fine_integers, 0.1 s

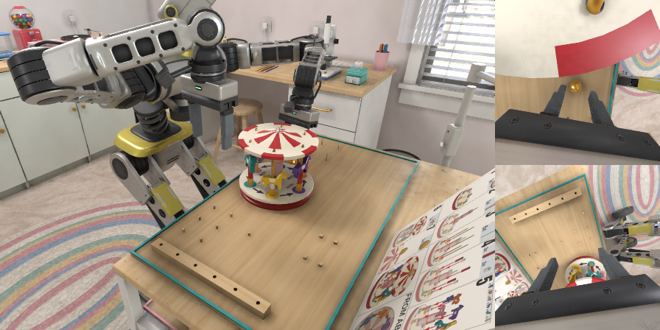R 385 -270 241, 0 0 -100, -99 13 0, 76. L 395 92 73, -3 -17 -98, -98 19 0, 44. Base. Camera 793 -739 527, -49 72 -50, 83 56 0
38506,-27044,24071,-20659,23620,22,7641,39541,9165,7311,19142,-23113,1716,4354,0,0,0

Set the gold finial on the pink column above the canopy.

38513,-27021,24066,-20661,23620,13,7641,39611,9235,6411,19147,-23114,1706,4354,-1,2,2
